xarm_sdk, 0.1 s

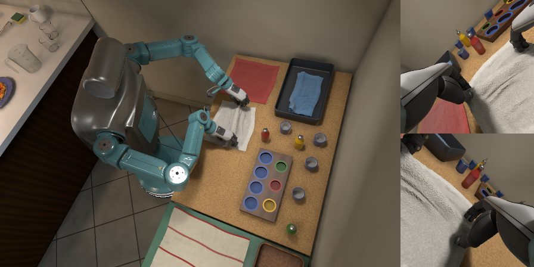R 536 -83 818, 0 0 -100, 94 -33 0, 50, tips 15 14 125, 21 79 125, 4 79 125. L 598 91 865, 0 0 -100, -94 34 0, 0, tips 13 -44 123, 17 -59 124, 4 -58 124. Base. Camera 683 -605 1984, -22 43 -88, 98 7 -21
right.set_servo_cartesian([535.6, -82.7, 817.6, 179.9, 0.0, 70.6])
right.set_gripper_position(446)
right.move_thumb(15.0, 13.8, 124.6)
right.move_index(21.4, 79.1, 125.3)
right.move_middle(3.5, 79.3, 124.9)
left.set_servo_cartesian([597.7, 91.0, 864.5, 179.9, 0.1, -109.6])
left.set_gripper_position(0)
left.move_thumb(13.3, -43.7, 123.0)
left.move_index(17.0, -59.1, 124.1)
left.move_middle(4.0, -58.3, 124.1)
base.move(0.0, 0.0, 0.0)

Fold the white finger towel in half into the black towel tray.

right.set_servo_cartesian([535.6, -82.7, 813.5, 179.9, 0.0, 70.6])
right.move_thumb(15.2, 13.9, 124.7)
right.move_index(21.4, 79.2, 125.3)
right.move_middle(4.5, 79.4, 124.9)
left.set_gripper_position(1)
left.move_thumb(20.2, -74.9, 104.9)
left.move_index(20.0, -37.6, 114.6)
left.move_middle(4.2, -48.3, 119.2)
base.move(0.1, 0.0, 0.0)
